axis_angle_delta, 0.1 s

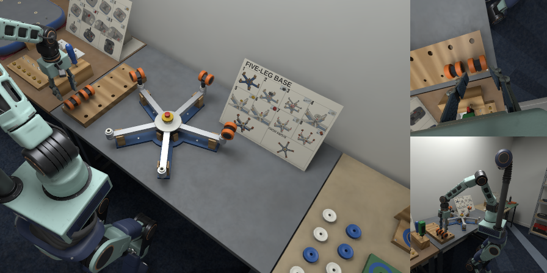R 373 322 131, 1 5 -100, -98 20 0, 61. Base. Camera -228 -565 1091, 55 23 -80, 43 -90 4

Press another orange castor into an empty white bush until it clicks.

position: -0.1 0.0 0.0; rotation: 0.61 -0.07 0.79 0.2
base: 0.0 0.0 0.0
